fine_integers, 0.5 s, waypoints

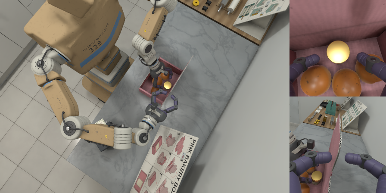R 534 -78 268, 4 97 -23, 98 1 21, 19, tips 0 -17 130, 0 18 130. L 485 14 59, 61 -7 -79, -12 -99 0, 59, tips 0 39 139, 0 -37 139. Base. Camera 533 -279 1068, -10 16 -98, 84 55 0
53363,-7777,26829,-12904,-15368,-12493,1868,0,-1697,13001,0,1831,13012,48518,1367,5916,29278,-1843,10130,5925,0,3856,13864,0,-3729,13941,0,0,0

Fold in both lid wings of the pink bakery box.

53355,-4700,26775,-12797,-15456,-12474,532,0,-1155,13006,0,941,13043,40253,3184,6934,30131,-243,8721,5634,0,3828,13848,0,-3725,13877,-1,-2,0
